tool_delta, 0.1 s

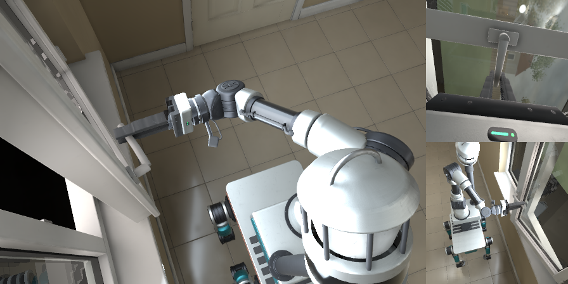R -195 735 282, -94 0 -35, 0 -100 0, 17. Camera 2153, 2 94 34, 100 -2 0

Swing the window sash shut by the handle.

R516500560500503500483
